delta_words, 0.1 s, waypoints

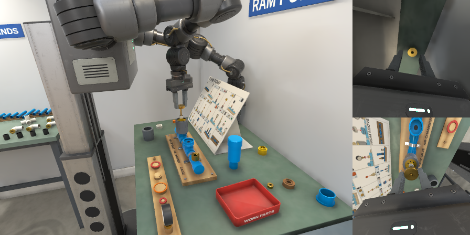R 2 280 824, 0 100 0, -83 0 -56, 35. L 306 451 1038, 0 100 0, 98 0 21, 44. Base. Camera 491, -2 38 92, 100 6 0

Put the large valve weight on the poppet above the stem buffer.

R down 35 tipaway 0 close 3 L away 1 B500500501
